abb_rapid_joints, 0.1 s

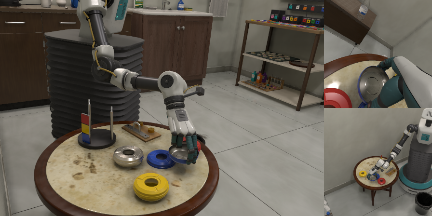R joints 38 22 71 -5 -67 46, 602 -484 566, 1 -1 -100, 66 -75 1, 92, tips 15 -7 124, 23 99 126, 6 99 126, -11 43 56, -22 42 51. Torso joints 138. Base. Camera 770 -1249 1030, -29 88 -38, 94 34 6
MoveAbsJ [38.4,22.4,70.6,-5.5,-66.8,45.7], vmax, fine, tool0;
g_MoveTo 91.6;
Set_thumb [14.5,-7.5,124.3];
Set_index [23.2,99.3,125.5];
Set_middle [6.0,99.0,126.2];
Set_ring [-10.5,43.2,55.8];
Set_little [-21.9,41.8,50.8];
Set_torso [137.7];
Set_base [0.0,0.0,0.0];

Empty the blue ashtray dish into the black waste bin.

MoveAbsJ [46.5,21.8,53.7,-10.9,-60.6,52.4], vmax, fine, tool0;
g_MoveTo 76.9;
Set_thumb [15.3,12.6,127.3];
Set_index [22.1,86.3,127.6];
Set_middle [6.4,89.9,126.0];
Set_ring [-10.3,42.6,55.8];
Set_little [-21.5,41.7,50.8];
